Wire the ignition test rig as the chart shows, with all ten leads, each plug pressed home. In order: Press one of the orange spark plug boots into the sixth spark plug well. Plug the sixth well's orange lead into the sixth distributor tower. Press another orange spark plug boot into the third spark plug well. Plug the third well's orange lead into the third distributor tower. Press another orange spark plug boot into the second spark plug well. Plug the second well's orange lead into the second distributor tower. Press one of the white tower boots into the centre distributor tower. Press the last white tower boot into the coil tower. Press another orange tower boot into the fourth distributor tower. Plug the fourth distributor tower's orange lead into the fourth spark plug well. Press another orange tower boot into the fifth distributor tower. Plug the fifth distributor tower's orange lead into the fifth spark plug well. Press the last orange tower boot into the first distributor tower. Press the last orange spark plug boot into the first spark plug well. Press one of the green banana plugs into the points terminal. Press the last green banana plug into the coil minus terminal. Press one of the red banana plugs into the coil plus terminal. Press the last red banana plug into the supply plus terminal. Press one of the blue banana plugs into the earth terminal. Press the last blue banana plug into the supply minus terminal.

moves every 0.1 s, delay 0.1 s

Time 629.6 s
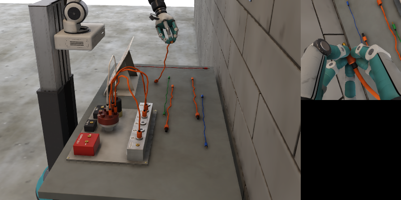C525 R523609672532574440514559580016t500484644i512497646m510512643r489512643l487497646e425498704

R490446506506507488500t500503499i477509483
R489447495506509488500
R488450484506511488500l523510482
R489458472506514490500r517487487
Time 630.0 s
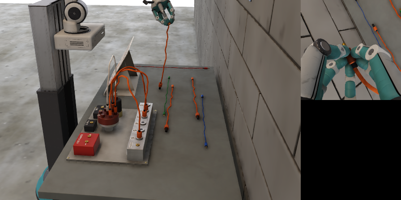C525 R519584674539572442534547581016t500483644i512497646m510512643r489512643l487497646e401493703

R490466464505516492500
R491476457505517494500
R493482454505518495500t500503499
R493487452505518496500
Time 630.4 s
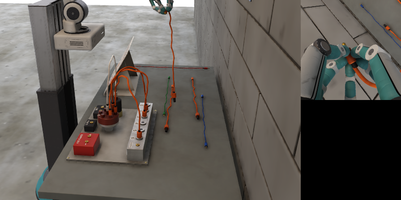C525 R515572661535572440555536575016t500483644i512497646m510512643r490512643l487497646e397493703

R493491452505518497500m482488487
R494495450505518497500
R494497449505518497500
R495499448506518497500
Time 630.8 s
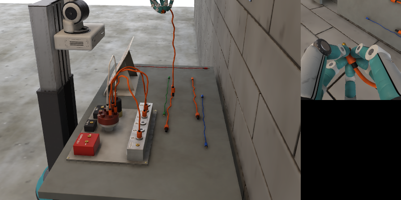C525 R512568640522576438575527560016t500483644i512497646m510512643r490512643l487497646e403494701

R495500447506518497500i478509483
R494502446505518497500l523511482
R494503445505518497500m482489487
R493504445505517496500
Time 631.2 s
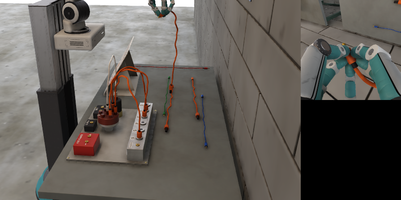C525 R510569617509580441590519540016t500483644i512497646m510512643r490512643l487497646e414495695

R493504445505517495500
R491504445505517495500
R490504445505516494500
R488504446504515493500
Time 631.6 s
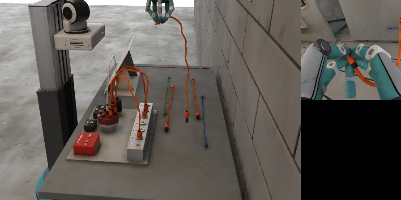C525 R507571593499585447598511516016t500483644i512497646m510512643r490512643l487497646e425500683

R487503447504514493500i478510483
R485504447504514493500
R484505447503514493500
R481505449503514493500t500502499
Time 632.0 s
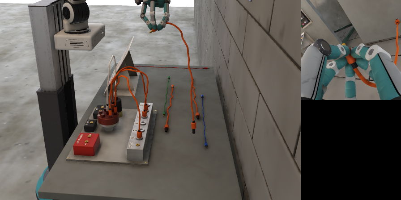C525 R502573570497589454600501495016t500483644i512497646m510512643r490512643l487497646e431508669

R477505451502513492500
R472505453502513492500
R468505456503513492500r516488487
R463505461504513493500m482488486
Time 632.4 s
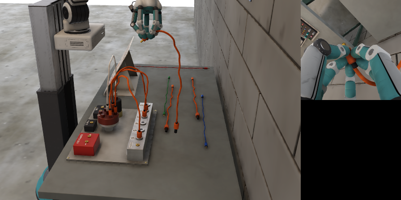C525 R493576548497591459596491474016t500483644i512497646m510512643r490512643l487497646e433517655

R457505468504513494500r517487487
R451505480505513494500r517486486
R447504492506512494500
R446503501507511495500r517487487
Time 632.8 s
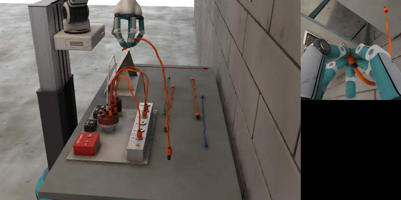C525 R472580533499595468587485453016t500483644i512497646m510512643r490512643l487497646e425522645

R448503505508511495500
R453504506508511496500
R457504505507510496500
R462503505506508496500
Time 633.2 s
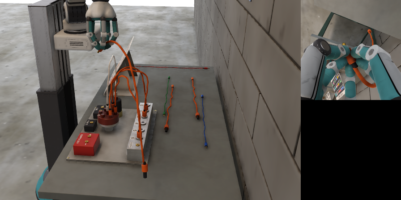C525 R453581534501597477578485439016t500483644i512497646m509512643r489513643l487497646e418519645

R466501505505508497500
R471501504504507497500
R475502501503505498500
R480502499502504499500
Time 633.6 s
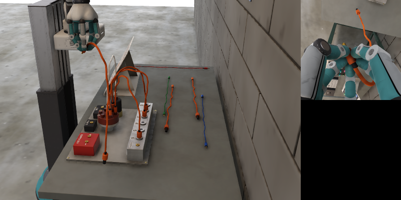C525 R437583536504599485569486429016t500483644i512497646m509512643r489513643l487497646e410517644

R485501498501503500500
R492500499
R497499500m481488486
hold
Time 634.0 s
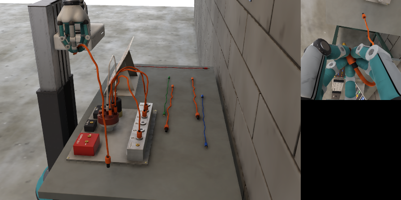C525 R432584535504599487566487426016t500483644i512497646m509512643r489513643l487497646e409518643

Ri479510483
hold
hold
hold
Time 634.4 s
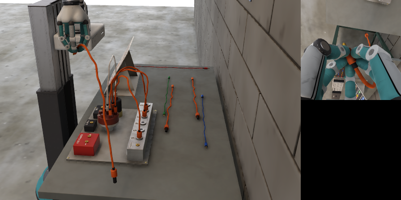C525 R432584535504599487567488426016t500483644i512498646m509512643r489513643l487497646e409518643

R500499502
hold
R500498502
hold
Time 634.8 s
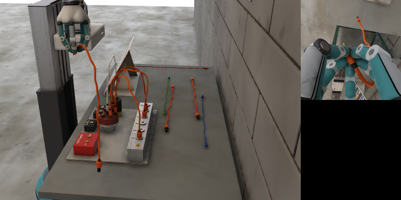C525 R432584535504599487567487426016t500483644i512498646m509513643r489513643l487497646e409518643

Rm482488486l523511482
hold
R499500502
R498513504499499498500
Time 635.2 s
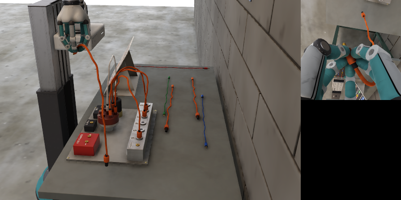C525 R432584535504599487567487426016t500484644i512498646m509513643r489513643l487497646e409518643

R498532507498496496500l523512481
R496545513497493494500
R495548520496491492500
R493548526496489490500
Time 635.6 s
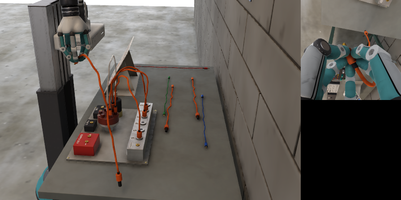C525 R432596537510598485570483431016t500484644i512498646m509513643r489513643l487497646e407515646

R492546530496488490500
R492544533496489490500i479509484
R492543536496489490500
R491541538496488490500
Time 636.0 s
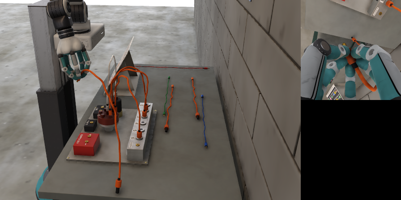C525 R429617549526595482577468444016t500484644i512498646m509513643r489513643l487497646e402511651

R491539539496488490500r518487486
R490538539496489491500
R490538540496489491500
R491537541496488490500
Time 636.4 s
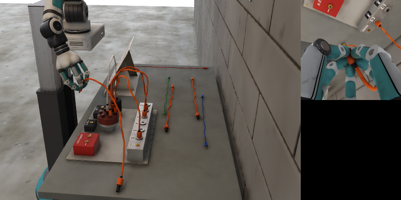C525 R425637568544588483579453462016t500484644i512498646m509513643r489513643l487497646e396510651

R492537542495488490500i479510484
R494537541495488490500
R496538541496488490500
R502539539496488491500m482487486
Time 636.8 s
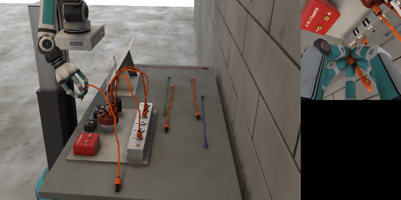C525 R422653585560579486576439479016t500484644i512498646m509513643r489513643l487497646e389516644

R510539537496488491500
R524532527497490492500
R536524515497493494500
R538515505498496497500
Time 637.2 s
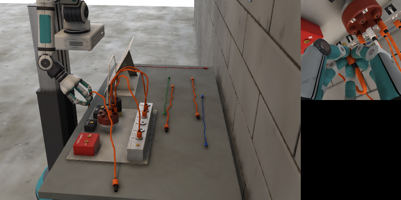C525 R427667598570571492571430492016t500484644i512498646m509513643r489513643l487497646e388526635

R532509501
R520503499
R508500500
hold
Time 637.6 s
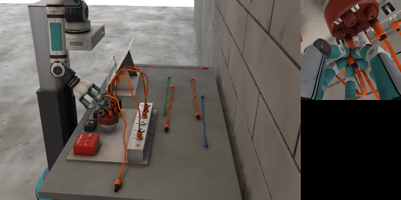C525 R441672599572569494569428495016t500484644i512498646m509513643r489513643l487497646e396530631

Rt500501500
hold
Rt500502499i478510483m480483481r521483480l523513480
R500501501499496498500t500509496i469512472m475475471r525475470l533515469
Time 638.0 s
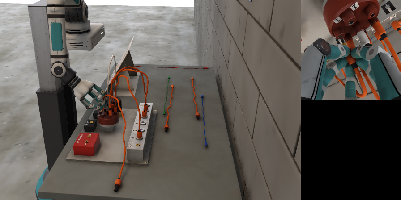C525 R441671599572569494569428495016t500483644i512498646m509513643r489513643l487497646e396530631

R499502500499491495500t500511494i466513468m474474467r526474467l535515465
R497504500499488494500r526474468
R497504500499488494500m476477473r525476471l535516465
R499504501499491496500r525477473
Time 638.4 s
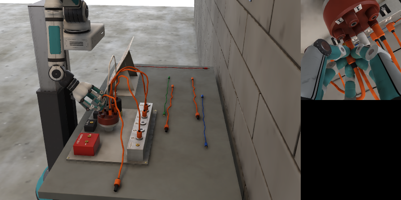C525 R440673599577564503564423505014t500484644i511498646m509511642r490511642l487497646e393536627

R500504501
R500504501r525477472
R500503501
R500503501
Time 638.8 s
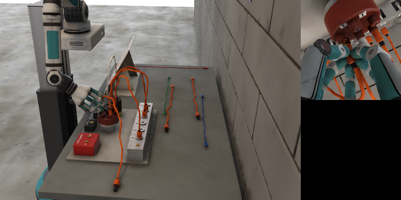C525 R440675599578562507562422509014t500484644i511498646m509511642r490511642l487497646e393539626

R500503501
R501504501i466513468r525477473
R502506501m476478474r525478474
R502507501t500510495
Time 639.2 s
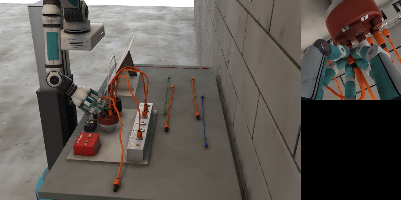C525 R440676599578562507562422509014t500484644i511498646m509511642r490511642l487497646e393540625

R502507501r525478473l535515464
R502509502
R502510502
R502509502t500508496i466512468m475477473l535514465
